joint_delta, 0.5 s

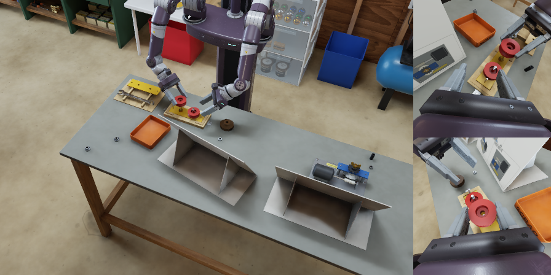R joints 3 40 40 78 -88 -50 -153, 527 -44 102, 31 75 -58, 93 -38 1, 58. L joints 7 26 62 61 -96 -47 -139, 542 89 114, 38 -68 -62, -88 -48 0, 69. Torso joints 782. Base. Camera 1755 645 1452, -60 -26 -76, -41 91 1

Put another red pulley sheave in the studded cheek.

R499512504490508500491490 L530506495497494500505500 B500500500
